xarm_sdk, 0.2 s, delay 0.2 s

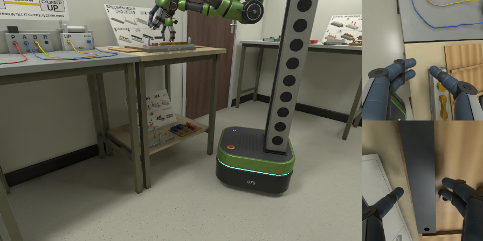R 686 -142 904, 0 0 -100, -86 52 0, 68, tips 0 -43 146, 12 42 147, -12 42 147. L 579 362 993, 48 14 -87, 70 -65 28, 23, tips 0 21 145, 12 -20 146, -12 -20 147. Base. Camera 97 1440 974, 27 -88 -39, -96 -30 1
right.set_servo_cartesian([686.0, -141.6, 904.4, 179.9, 0.0, -121.2])
right.set_gripper_position(456)
right.move_thumb(0.0, -43.0, 145.5)
right.move_index(11.5, 41.9, 146.5)
right.move_middle(-11.5, 41.7, 146.8)
left.set_servo_cartesian([579.3, 362.2, 993.0, 161.9, -24.0, 54.6])
left.set_gripper_position(157)
left.move_thumb(0.0, 20.7, 145.4)
left.move_index(11.5, -19.6, 146.5)
left.move_middle(-11.5, -19.8, 146.6)
base.move(0.0, 0.0, 0.0)

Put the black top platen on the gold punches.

right.set_servo_cartesian([686.5, -142.4, 895.8, 179.9, 0.1, -121.2])
right.set_gripper_position(459)
right.move_thumb(0.0, -43.2, 145.5)
right.move_index(11.5, 42.4, 146.5)
left.set_servo_cartesian([579.5, 362.1, 993.0, 161.9, -24.0, 54.6])
left.move_thumb(0.0, 20.5, 145.3)
left.move_index(11.5, -19.7, 146.4)
left.move_middle(-11.5, -20.2, 146.6)
base.move(0.1, 0.2, 0.0)
